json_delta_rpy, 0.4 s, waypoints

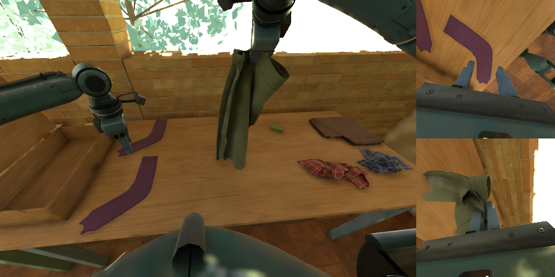R 538 -173 506, 69 -16 -71, 70 -14 71, 8. L 459 225 270, 0 0 -100, -91 -41 0, 45. Base. Head -5 42. Camera 113 -7 591, 74 -7 -67, -9 -100 0

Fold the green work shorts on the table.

{"right": {"position": {"x": 15.7, "y": 69.6, "z": -10.2}, "rotation": {"roll": 0.3, "pitch": -0.2, "yaw": 9.6}, "grip": 0.04}, "left": {"position": {"x": -8.8, "y": 16.7, "z": -14.2}, "rotation": {"roll": 0.0, "pitch": 0.0, "yaw": -6.6}, "grip": 0.46}, "base": {"forward": 0.1, "left": 0.1, "turn_left": 0.0}}
